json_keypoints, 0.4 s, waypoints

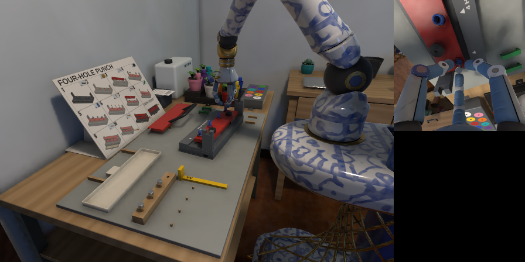R 431 -180 102, -1 2 -100, 54 -84 -2, 22, tips 0 -19 147, 16 10 147, -17 9 147. Base. Camera 209 743 453, 32 -83 -45, -94 -34 -3
{"arm": {"points": [432.6, -182.9, 221.7, 419.7, -162.6, 102.3, 442.6, -198.3, 101.2], "thumb": [0.0, -19.5, 146.8], "index": [16.5, 9.8, 146.5], "middle": [-16.5, 9.4, 146.8]}, "base": [0.0, 0.0, 0.000]}

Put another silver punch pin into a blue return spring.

{"arm": {"points": [433.7, -169.9, 245.2, 420.6, -149.4, 125.8, 443.8, -185.5, 124.7], "thumb": [0.0, -19.6, 146.8], "index": [16.6, 10.1, 147.0], "middle": [-16.7, 9.6, 146.8]}, "base": [-0.1, 0.2, 0.000]}
